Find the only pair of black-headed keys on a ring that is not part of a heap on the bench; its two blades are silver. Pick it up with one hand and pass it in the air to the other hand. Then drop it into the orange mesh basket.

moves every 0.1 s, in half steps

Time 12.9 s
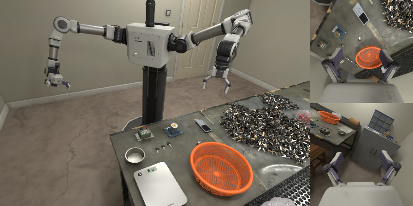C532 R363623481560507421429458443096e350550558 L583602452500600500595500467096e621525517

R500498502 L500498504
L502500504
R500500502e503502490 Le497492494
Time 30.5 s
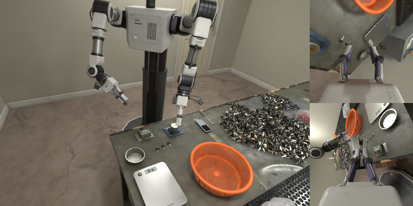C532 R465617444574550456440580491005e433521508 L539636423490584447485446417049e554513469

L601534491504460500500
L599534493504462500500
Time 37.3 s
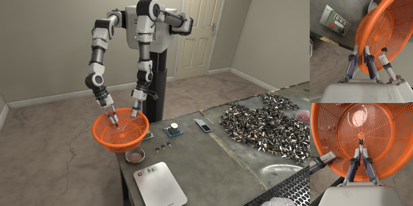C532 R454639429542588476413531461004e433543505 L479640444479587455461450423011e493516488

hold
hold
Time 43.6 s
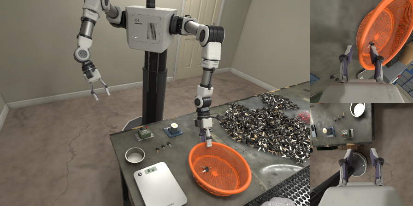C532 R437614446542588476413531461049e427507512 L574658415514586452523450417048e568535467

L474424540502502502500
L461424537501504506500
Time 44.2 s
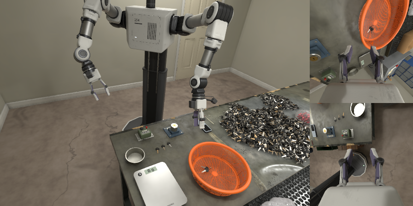C532 R437614447542588476413531461049e426507512 L562637424507588453522452415050e572514471

L479478508500502504500
hold
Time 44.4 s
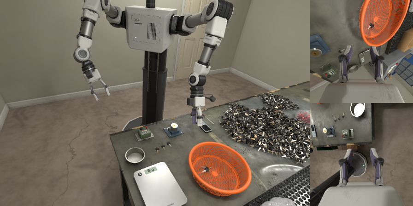C532 R437614447542588476413531461049e427507512 L559634425505588453522453415050e572512472

hold
hold
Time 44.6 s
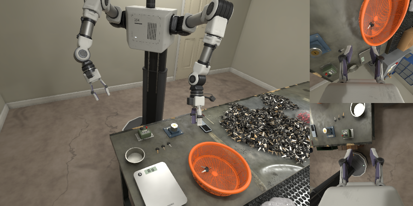C532 R437613447542588476413531461049e427507512 L559634425505588452522453415050e572512472

hold
hold
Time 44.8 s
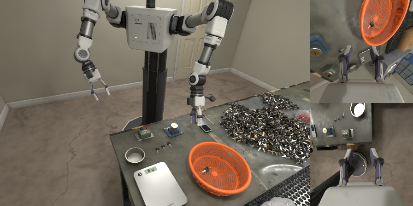C532 R437614446542588476413531461049e427507512 L559634425505588453522453415050e572512472

hold
hold
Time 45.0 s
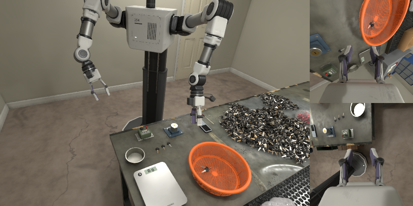C532 R437614447542588476413531461049e427507512 L559634425505588453522453415050e572512472

hold
hold
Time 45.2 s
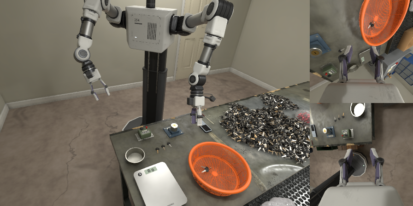C532 R437614447542588476413531461049e427507512 L559634425505588453522453415050e572512472

done
